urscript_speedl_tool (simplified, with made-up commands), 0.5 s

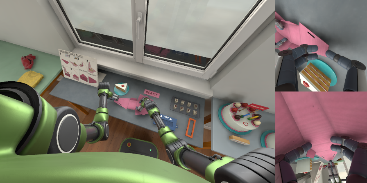R 9 952 388, -52 85 12, -36 -9 -93, 44, tips 0 -31 130, 12 30 131, -12 30 130. L -205 921 432, 48 88 -6, -86 48 18, 18, tips 0 19 131, 12 -15 130, -12 -15 131. Base. Camera 960, 0 87 49, 100 0 0

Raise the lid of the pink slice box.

right: speedl(in_tool([-0.001, 0.001, 0.000, 0.01, 0.00, 0.01]), a=5)
right: rq_move(143)
right: set_thumb([0.000, 0.000, 0.000])
right: set_index([0.000, 0.000, 0.000])
right: set_middle([0.000, 0.000, 0.000])
left: speedl(in_tool([-0.006, -0.099, -0.057, 0.02, -0.35, 0.00]), a=5)
left: rq_move(237)
left: set_thumb([0.000, -0.006, -0.003])
left: set_index([0.000, 0.000, 0.000])
left: set_middle([0.000, 0.000, 0.000])
set_base([0.000, 0.000, 0.000])
